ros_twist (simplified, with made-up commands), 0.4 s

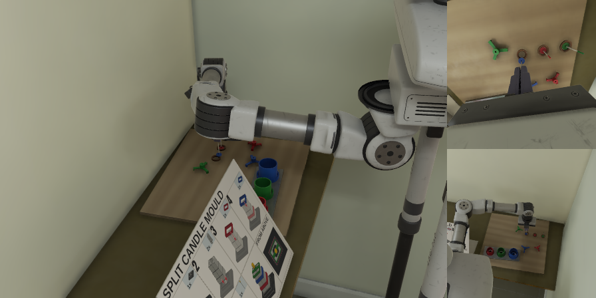R 673 -338 97, 0 -1 -100, -7 -100 1, 1. Base. Camera 392 994 988, 16 -81 -57, -98 -17 -4

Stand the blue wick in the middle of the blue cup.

twist: {linear: {x: -0.165, y: 0.081, z: 0.083}, angular: {x: 0.00, y: 0.00, z: 0.00}}
gripper: {position: 0.000}
cmd_vel: {linear: {x: 0.000, y: 0.000}, angular: {z: 0.000}}
